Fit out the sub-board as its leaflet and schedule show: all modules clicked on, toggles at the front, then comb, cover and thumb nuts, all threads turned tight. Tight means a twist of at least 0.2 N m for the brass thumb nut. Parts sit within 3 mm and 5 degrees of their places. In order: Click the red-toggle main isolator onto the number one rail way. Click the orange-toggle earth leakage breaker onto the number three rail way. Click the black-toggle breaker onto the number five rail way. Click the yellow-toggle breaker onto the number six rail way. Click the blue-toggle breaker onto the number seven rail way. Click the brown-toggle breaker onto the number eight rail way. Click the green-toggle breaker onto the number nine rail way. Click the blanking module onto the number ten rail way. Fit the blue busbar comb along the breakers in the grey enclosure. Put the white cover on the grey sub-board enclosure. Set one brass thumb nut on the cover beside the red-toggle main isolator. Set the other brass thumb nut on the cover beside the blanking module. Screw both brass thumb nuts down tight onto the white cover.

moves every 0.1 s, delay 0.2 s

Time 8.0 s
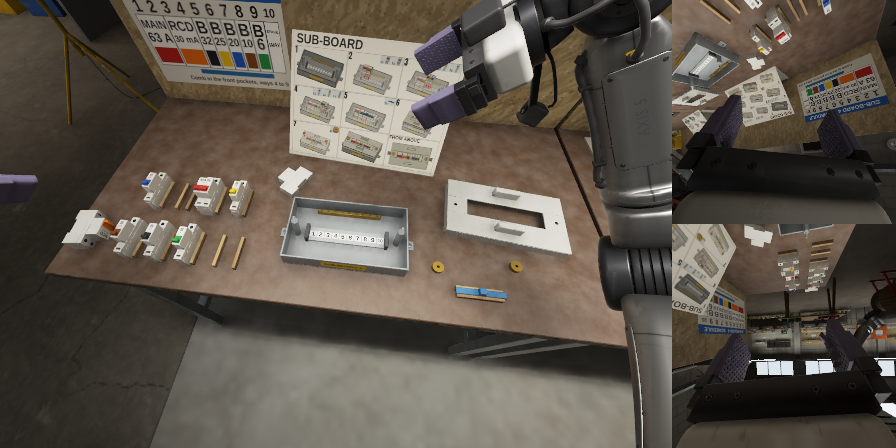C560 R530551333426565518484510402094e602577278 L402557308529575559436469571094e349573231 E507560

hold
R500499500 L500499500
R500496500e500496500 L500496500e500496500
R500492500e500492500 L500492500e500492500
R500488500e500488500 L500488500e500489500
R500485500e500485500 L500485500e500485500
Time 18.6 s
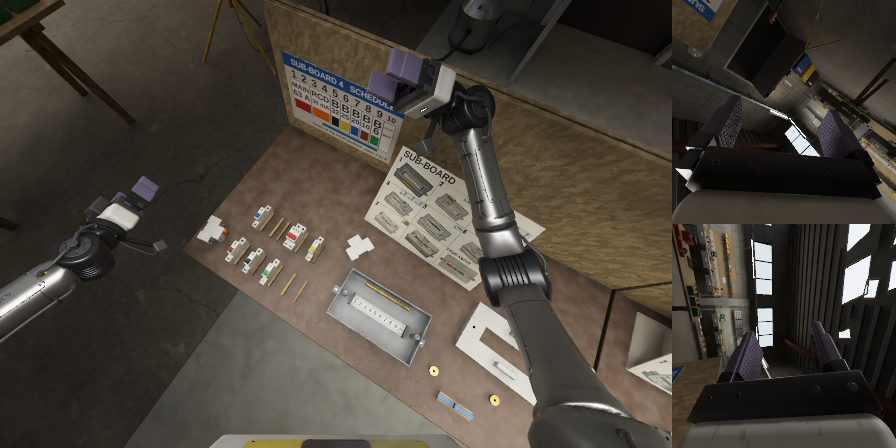C569 R519576348409461512532413462060e586627271 L387637324504533594415551486094e353589213 E500569

R490512504484505509500e489516487 L500533496485489498500
R490513504484505508500e490515487 L498531498485489498500
R489515503483505508500 L496530500485489499500
R488517503483506507500 L496528501484490499500
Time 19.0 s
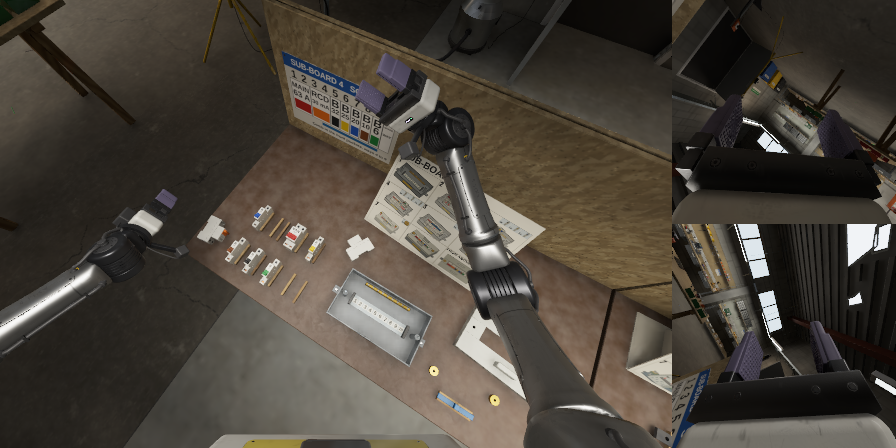C569 R515581350417453530543411483060e581634264 L388654322489555583423548458094e357598219 E500569

R488520502484507506500 L496525501484491498500
R488522501484508505500 L497523502485491497500
R488526500483508505500 L498521503484490497500
R489528500483509504500 L500518504484491497500
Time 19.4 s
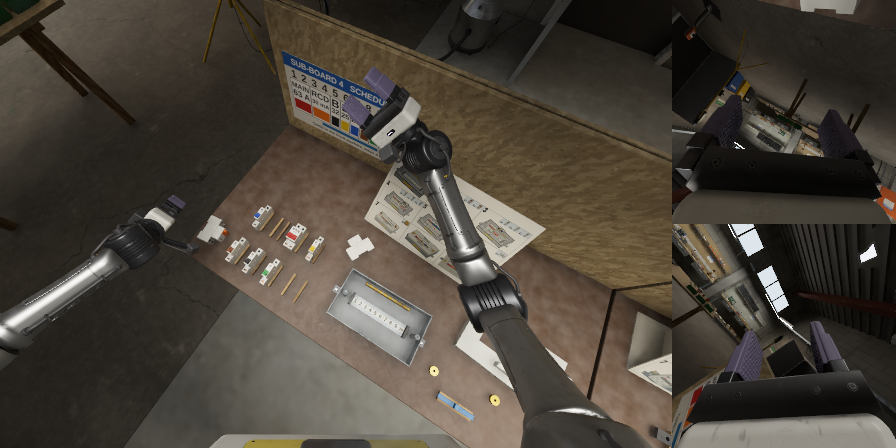C569 R511588351424454547551414498060e579638261 L387665322480571568430538440094e359602224 E500569

R488531500483509502500 L501516505484492497500
R489533499484510501500 L504514506484492496500
R491536499484510500500 L507510508484492495500
R491538498484510499500 L508506508484493495500
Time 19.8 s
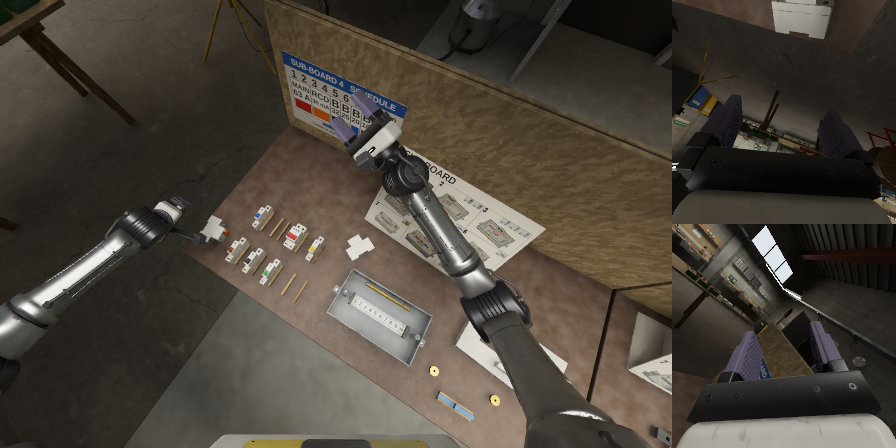C569 R505600351434465566556418513060e583639257 L386673324476585546441525424094e364607232 E500569

R491540498483510498500 L510503509484494495500
R491542496482509497500 L512504509484494495500
R491542496482508496500 L511508509486495495500
R490542495482507496500 L508523506492496496500
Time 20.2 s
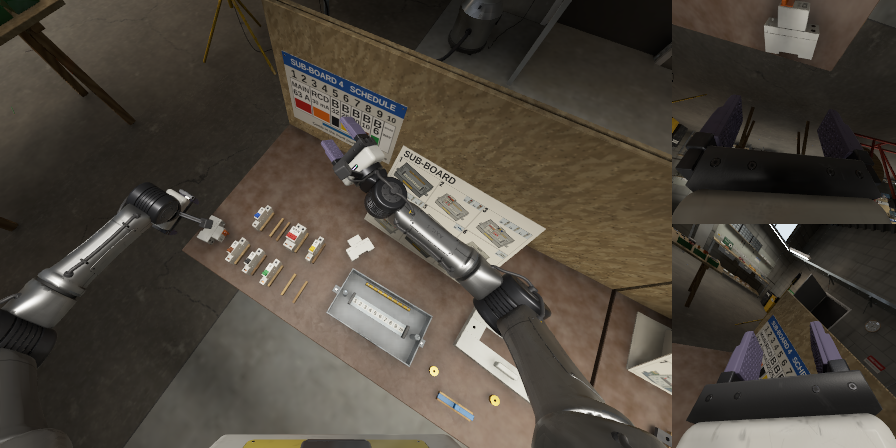C569 R501616350445483582559422523060e589635260 L390676327480595522451509414094e371611243 E500569

R489541494482506496500e493497507 L503536502497496498500
R489540492482505496500e492496508 L501537499
R489538493481505496500 L501528500500498500500
R487536492481504497500 L500514500
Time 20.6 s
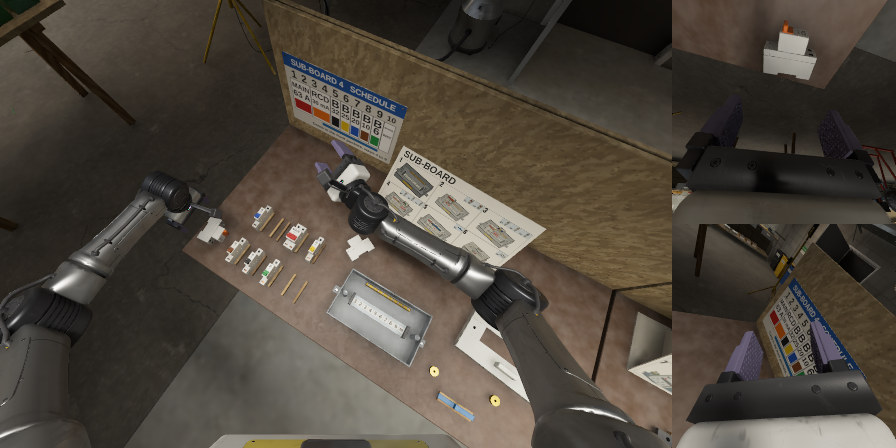C569 R497634348454509589558427537060e587634262 L393686330484599507457500410094e380616251 E500569

R485534490481502497500 L499505500
R485533489481501497500
R484530489481501498500
R484528487480501498500
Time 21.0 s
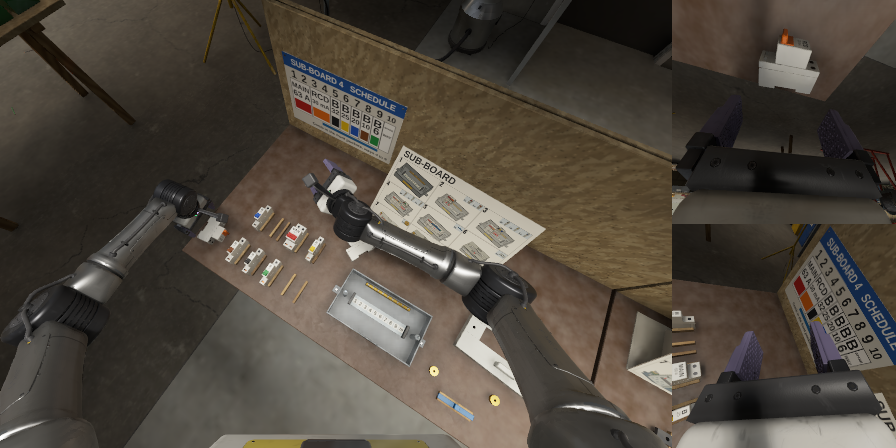C569 R491652343461538584557439555060e580633266 L393694329484599507459500409094e383620252 E500569

R483525485480500498500
R483522484481499498500
R483521484481499498500e484494509
R482518482481499498500e484494510
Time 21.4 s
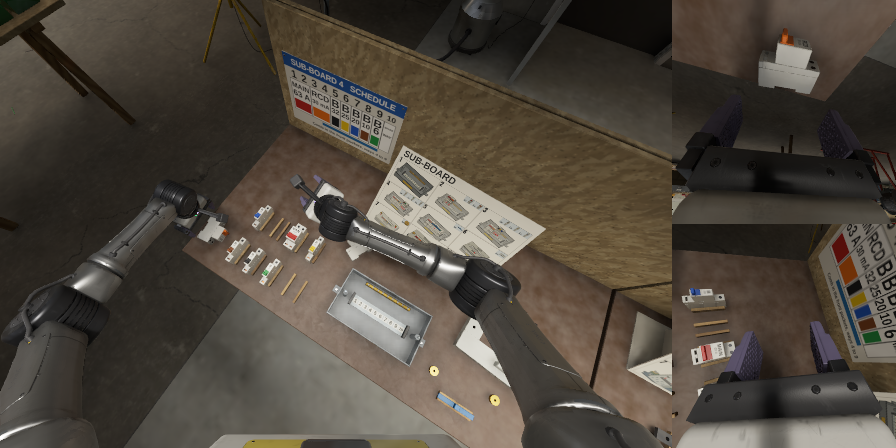C569 R485663339463559571556453568060e574633268 L393694330484599507459500409094e383620252 E500569

R483515482480498498500e483495508
R483513479480498498500e482496506
R483510479481498498500
R484511479482497498500
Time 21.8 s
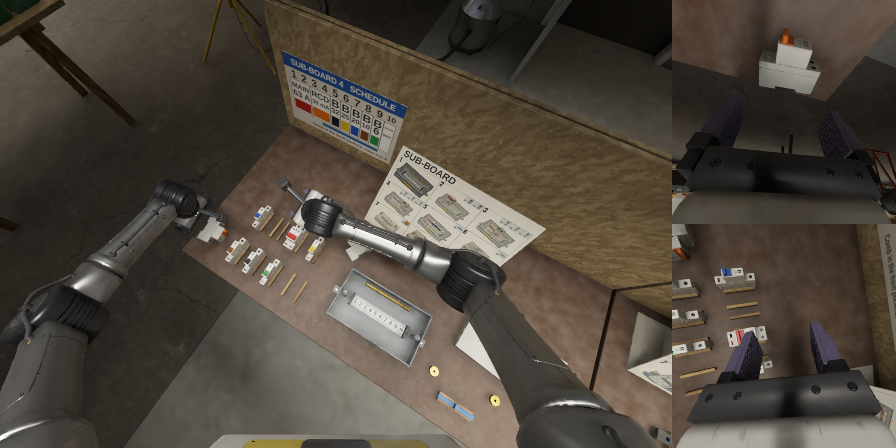C569 R476671330464580548553476581060e565630272 L393693330484599507459500409094e383619252 E500569

R486514481483498498500
R491526487488500499500
R495539493493502500500
R499542496
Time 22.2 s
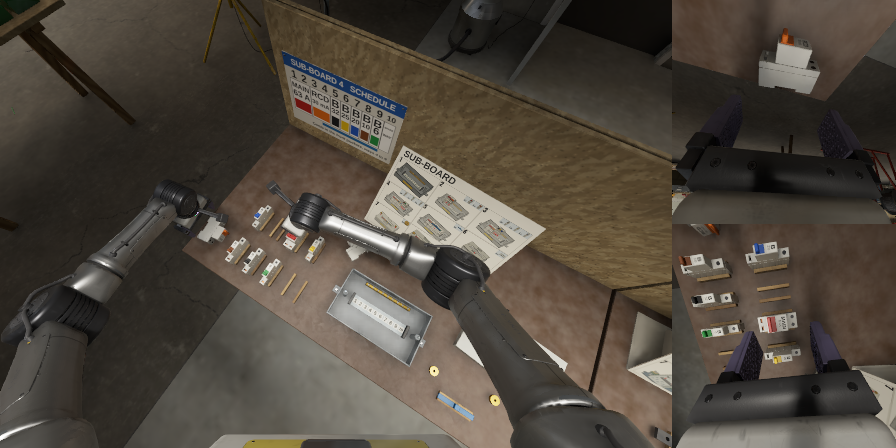C569 R470676322465590527551494586060e559630273 L393693330484599507459500409094e383620252 E500569

R500535499499501501500
R501520500500501500500
hold
R500500500
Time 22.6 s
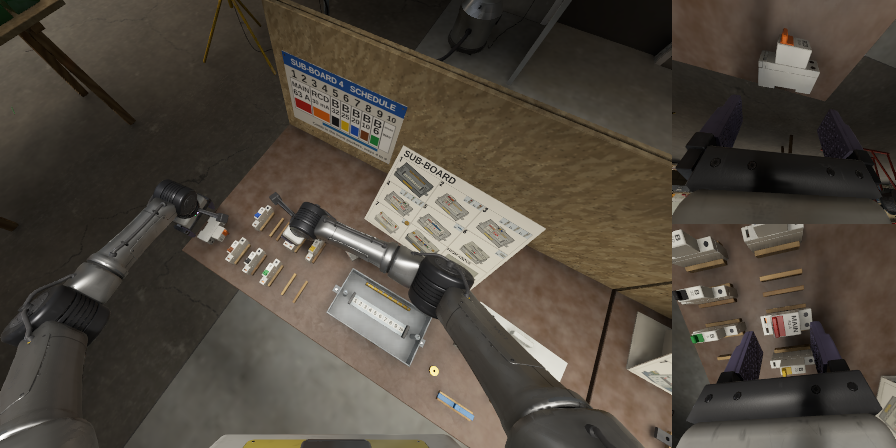C569 R469692320465591521552500585060e554633268 L393693330484599507459500409094e383620252 E500569

hold
hold
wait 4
R499510500
R499520500
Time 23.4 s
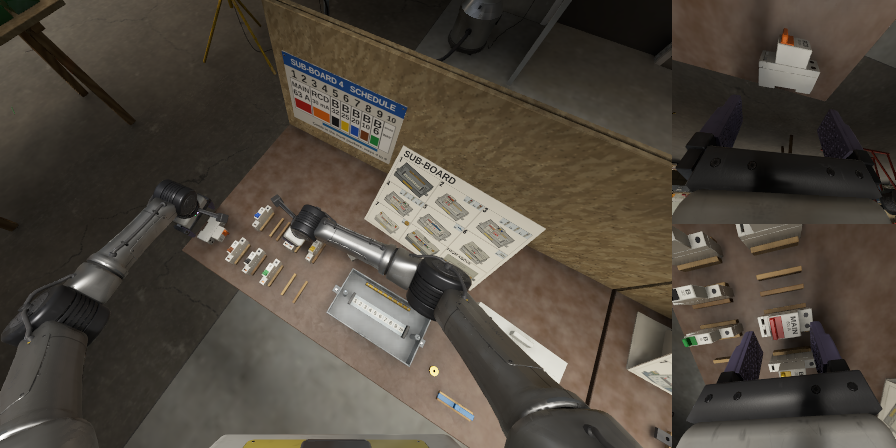C569 R469694320465591522553500585060e553634268 L393693330484599507459500409094e383620252 E500569

R499523499500501501500
R500520500
R501518501
R500516501500500500470
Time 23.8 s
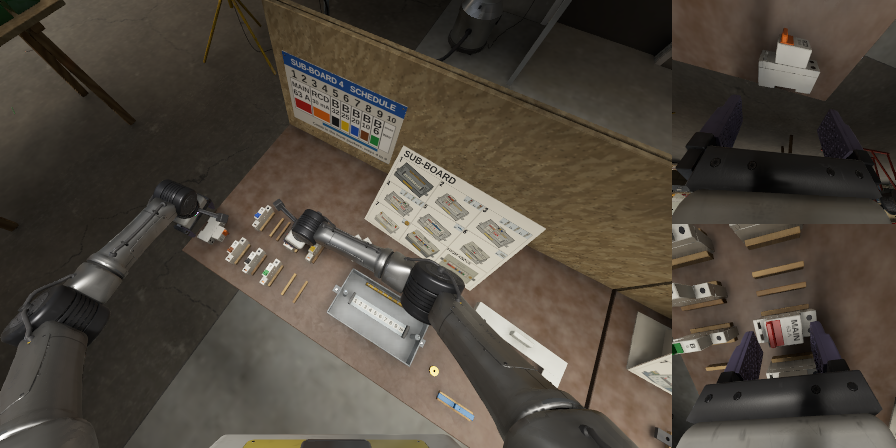C569 R469702320465591522553500585060e550635266 L393693330484599507459500409094e383620252 E500569

R500510500
R500504499
hold
R500500500
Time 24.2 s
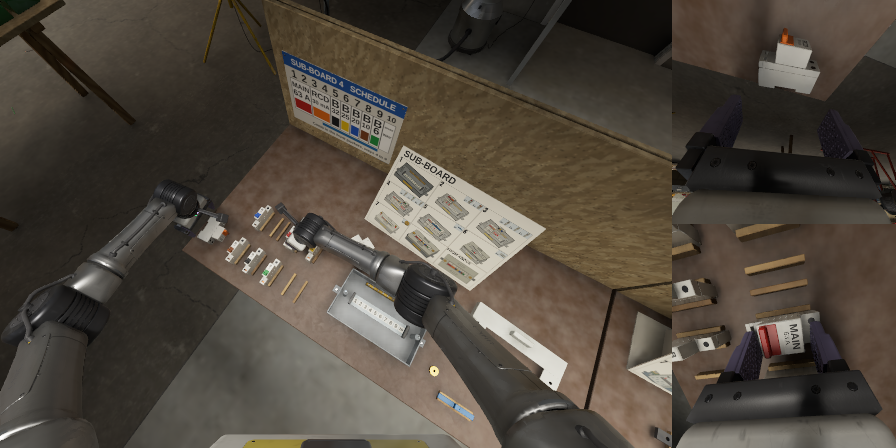C569 R469707320465591522553500585060e546635265 L393693330484599507459500409094e383620252 E500569

hold
hold
hold
hold
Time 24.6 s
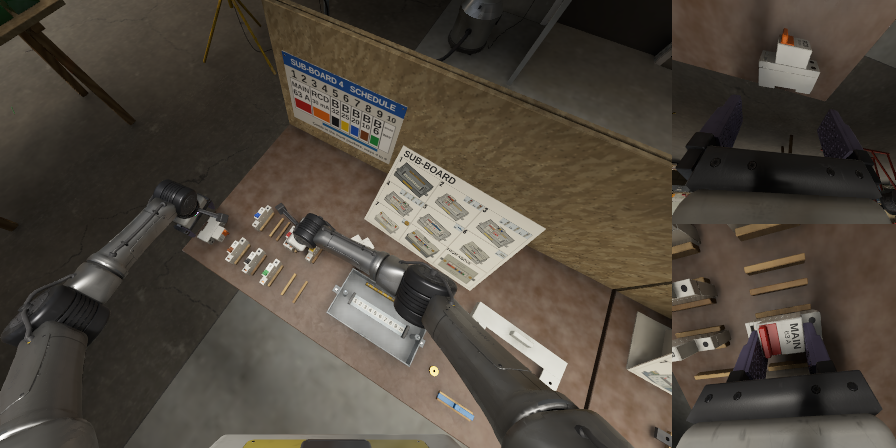C569 R469707320465591522553500585045e546636265 L393693330484599507459500409094e383620252 E500569

R500488500
R500474500
R500460501e519494511
R501452500
R505450496
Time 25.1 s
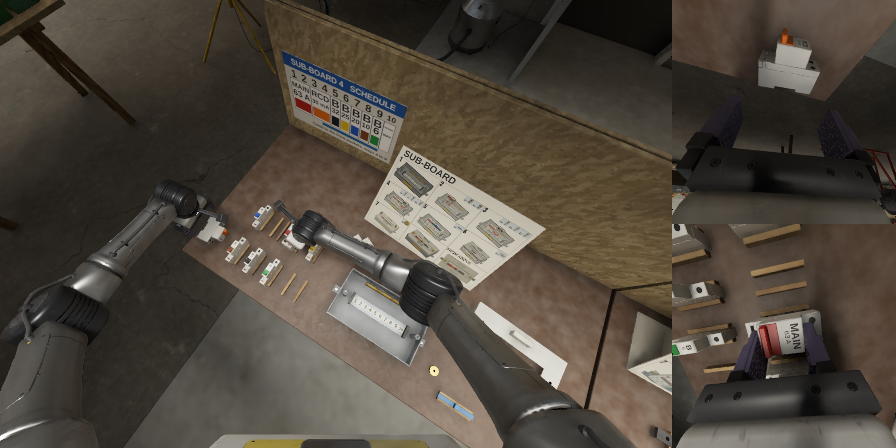C569 R469700320465591522554500584045e549635266 L393693330484599507459500409094e383620252 E500569

R511455489
R522472479
R532489469
R537499463
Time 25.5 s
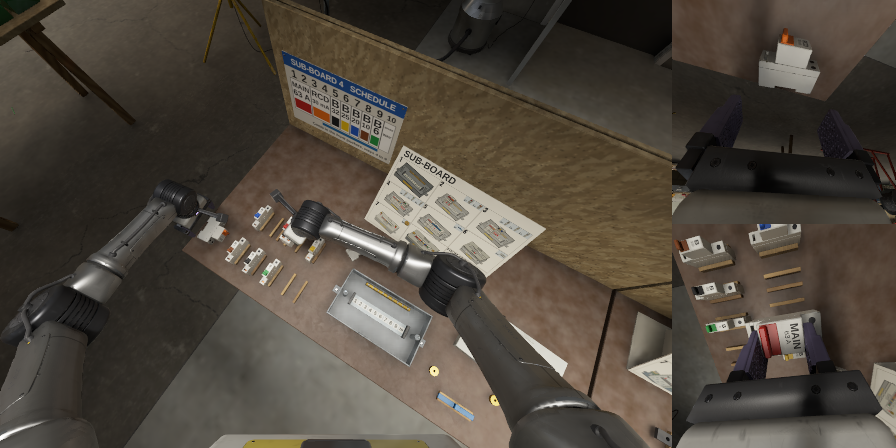C569 R472680317465591522554500584045e560633269 L393693330484599507459500409094e383620252 E500569

R537502462
R536503462
R537503462
R537503462e541500477
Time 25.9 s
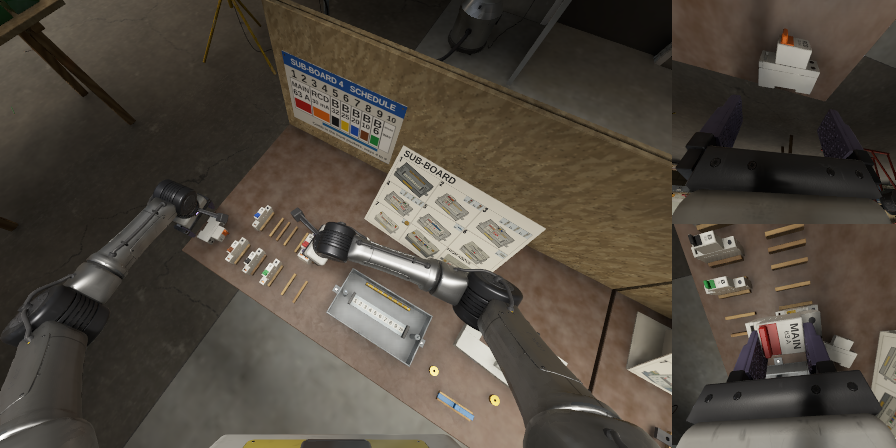C569 R488679302465591522554500584045e578637262 L393693330484599507459500409094e383620252 E500569

R536503463
R536503463
R536503462
R536502463
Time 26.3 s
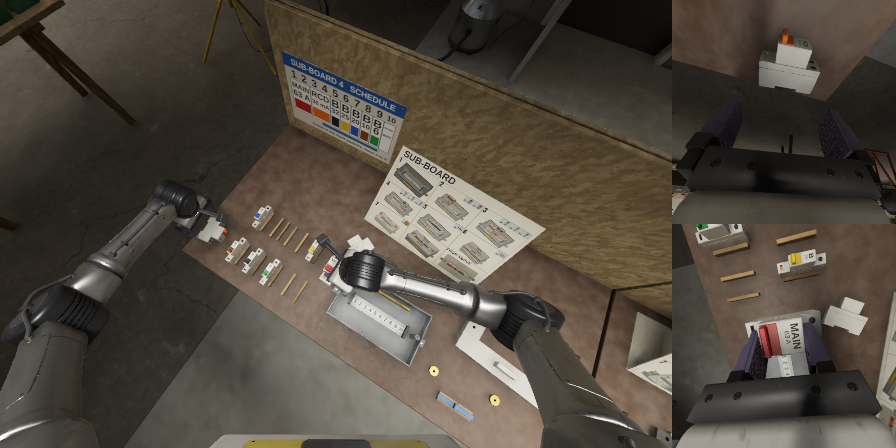C569 R503681285465591522554500584045e595638252 L393693330484599507459500409094e383620252 E500569

R534502466
R526502474
R518501482
R509500492
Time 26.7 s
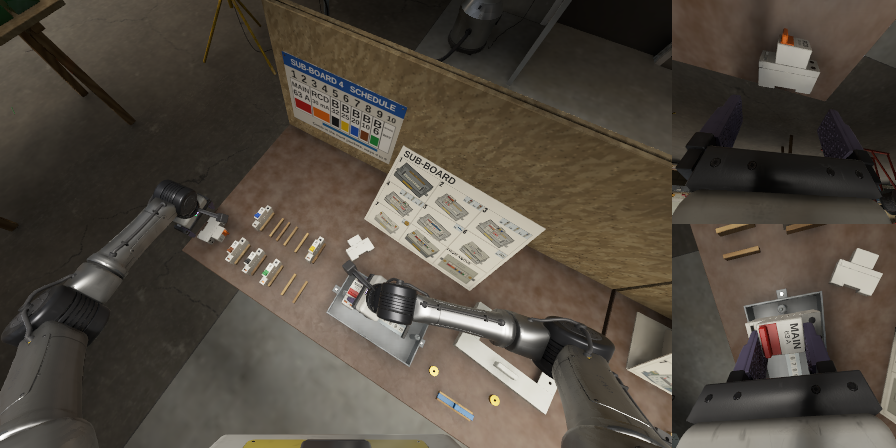C569 R518682270465591522553500585045e612635239 L393694330484599507459500409094e383620252 E500569

R503500497
hold
hold
hold
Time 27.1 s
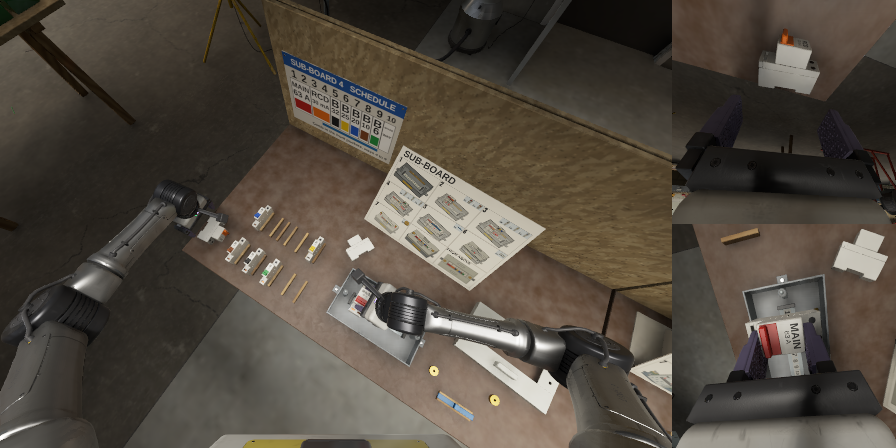C569 R522682267465591522553500585045e616633235 L393694330484599507459500409094e383620252 E500569

hold
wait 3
R500511501
R500524501500499500500
R499531500
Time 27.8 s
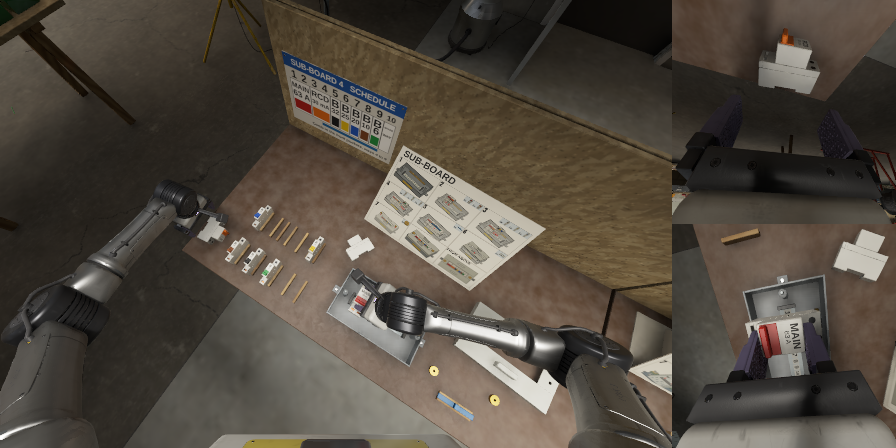C569 R522682267465591522553500585045e616633235 L393694330484599507459500409094e383620252 E500569

R499530501500500499500
R499528501
R499525501
R500520500
